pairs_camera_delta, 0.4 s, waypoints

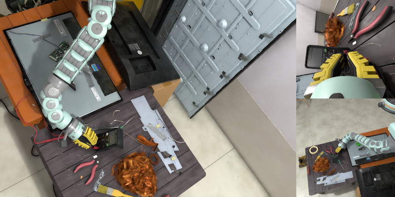R -230 179 1086, 65 64 40, -75 49 44, 6. Camera 1120, 20 -41 -89

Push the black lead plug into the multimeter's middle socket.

position x=+2 y=+0 z=+1 rotation rx=-0.1 ry=-0.2 rz=+0.1 grip=-6
